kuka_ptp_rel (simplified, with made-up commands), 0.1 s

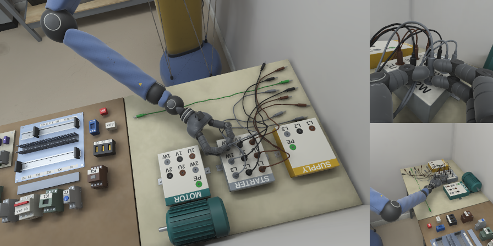R joints 53 41 -89 82 27 -5 154, 1009 -134 71, 85 52 -7, 52 -85 5, 5, tips 0 -15 159, 15 13 161, -15 12 159. Torso joints 810. Camera 1202 -291 846, -40 4 -92, 31 95 -9

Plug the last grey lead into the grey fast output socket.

PTP_REL {A1 0.14, A2 0.23, A3 0.17, A4 0.49, A5 -0.25, A6 -0.25, A7 -0.06}
GRIP(0.0)
